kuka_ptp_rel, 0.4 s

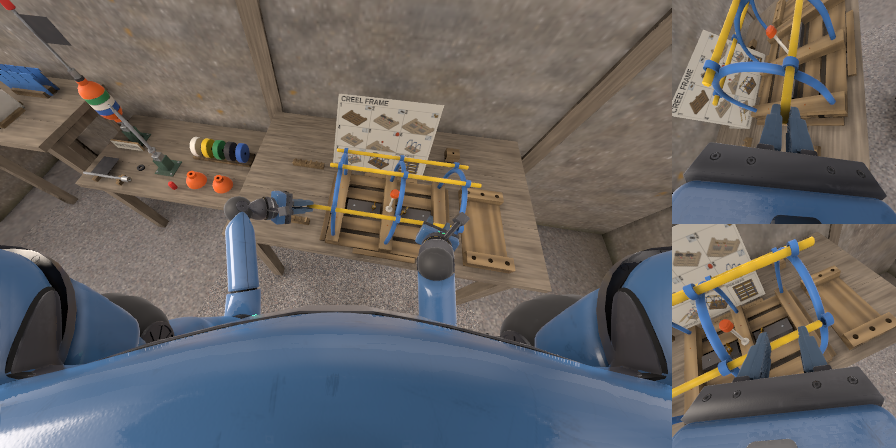R joints 0 -29 141 -26 -63 -151, 409 -301 252, 72 -38 -57, -47 -88 0, 40. L joints 9 -1 107 56 -84 57, 502 94 204, 37 -78 -50, -70 13 -71, 13. Torso joints 728. Base. Head 0 63. Camera 93 0 874, 45 0 -89, 0 -100 0

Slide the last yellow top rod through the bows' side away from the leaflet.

L: PTP_REL {A1 -6.78, A2 -1.74, A3 1.96, A4 -2.40, A5 5.26, A6 3.93}
L: GRIP(0.0)
